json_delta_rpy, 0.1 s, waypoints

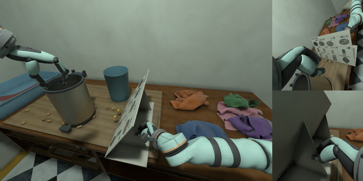R 450 112 918, -1 74 -68, 100 2 0, 0, tips 13 32 105, 19 42 106, 3 44 105. L 380 332 1185, 0 1 -100, -87 50 0, 24, tips 12 -21 104, 18 -57 106, 3 -57 105. Base. Camera 182 26 1334, 79 24 -56, 26 -96 -5

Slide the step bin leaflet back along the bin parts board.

{"right": {"position": {"x": 3.9, "y": 1.1, "z": 0.0}, "rotation": {"roll": -0.1, "pitch": 0.0, "yaw": -3.2}, "thumb": {"thumb_x": 1.9, "thumb_y": 14.6, "thumb_z": -5.2}, "index": {"index_x": -2.1, "index_y": -10.2, "index_z": -4.8}, "middle": {"middle_x": 0.2, "middle_y": -2.4, "middle_z": -1.2}}, "left": {"position": {"x": 0.6, "y": 0.0, "z": -0.2}, "rotation": {"roll": -0.2, "pitch": -0.4, "yaw": -0.3}, "thumb": {"thumb_x": 0.1, "thumb_y": 0.7, "thumb_z": -0.1}, "index": {"index_x": 0.0, "index_y": -0.8, "index_z": 0.0}, "middle": {"middle_x": 0.0, "middle_y": -0.1, "middle_z": 0.0}}, "base": {"forward": 0.0, "left": -0.2, "turn_left": 0.0}}
